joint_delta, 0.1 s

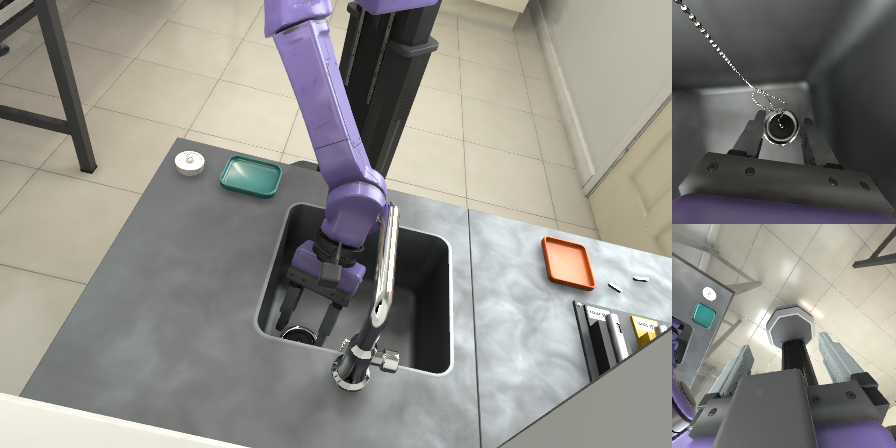R joints 146 11 60 93 116 95 -148, 425 5 1114, 0 0 -100, 0 -100 0, 94. L joints 95 -8 -44 102 -50 47 -112, 467 514 715, 45 26 -86, 49 -87 0, 50. Torso joints 716. Camera 727 750 1338, -50 -45 -74, -79 58 19

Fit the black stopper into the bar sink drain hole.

R498498500498500500500500 L597469512613470513477500
